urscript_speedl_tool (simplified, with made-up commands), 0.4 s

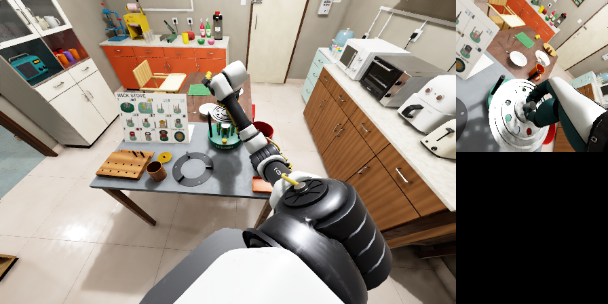R 0 418 636, 0 100 -1, -9 1 100, 13, tips 15 33 124, 24 61 125, 6 62 126, -10 42 56, -22 42 51. Base. Head -41 49. Camera 713, 0 76 65, 100 0 0

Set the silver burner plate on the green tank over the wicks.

speedl(in_tool([0.001, 0.182, -0.031, 0.00, 0.00, -0.36]), a=5)
rq_move(255)
set_thumb([0.000, 0.000, 0.000])
set_index([0.000, 0.000, 0.000])
set_middle([0.000, 0.000, 0.000])
set_ring([0.000, 0.000, 0.000])
set_little([0.000, 0.000, 0.000])
set_base([0.000, 0.000, 0.000])
set_head([0.00, 0.00])
